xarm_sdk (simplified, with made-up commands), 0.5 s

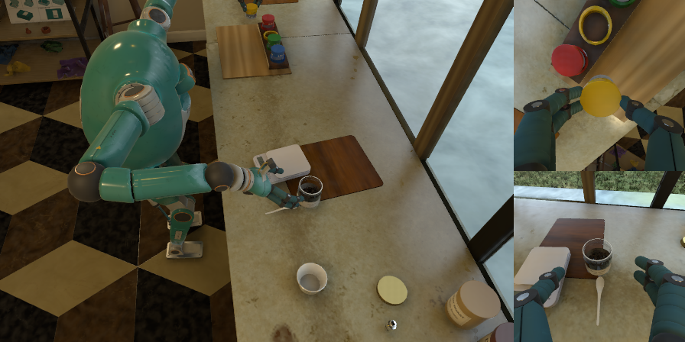R 447 -483 125, 80 22 -56, 28 -96 2, 101, tips 0 -60 146, 12 59 147, -12 59 147. L 435 506 140, 2 1 -100, -79 -61 -3, 48, tips 0 36 144, 12 -30 146, -12 -29 146. Base. Camera 283 -1107 983, 7 62 -78, 99 -10 1
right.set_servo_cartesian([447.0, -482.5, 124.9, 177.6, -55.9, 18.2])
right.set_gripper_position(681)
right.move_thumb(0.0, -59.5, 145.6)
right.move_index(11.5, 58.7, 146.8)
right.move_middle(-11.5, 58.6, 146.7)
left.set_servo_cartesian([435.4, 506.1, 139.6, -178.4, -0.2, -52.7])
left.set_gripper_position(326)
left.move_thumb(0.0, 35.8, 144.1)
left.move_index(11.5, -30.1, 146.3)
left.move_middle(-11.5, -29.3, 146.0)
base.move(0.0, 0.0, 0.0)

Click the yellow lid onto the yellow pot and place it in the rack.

right.set_servo_cartesian([447.2, -482.4, 124.2, 177.6, -55.9, 18.2])
right.set_gripper_position(686)
right.move_thumb(0.0, -60.5, 145.5)
right.move_index(11.5, 58.4, 146.5)
right.move_middle(-11.5, 59.0, 146.6)
left.set_servo_cartesian([510.3, 435.9, 125.1, -178.5, -0.1, -52.7])
left.set_gripper_position(226)
left.move_thumb(0.0, -7.7, 125.1)
left.move_index(11.5, 6.2, 132.3)
left.move_middle(-11.5, 6.9, 131.5)
base.move(0.2, 0.1, 0.0)
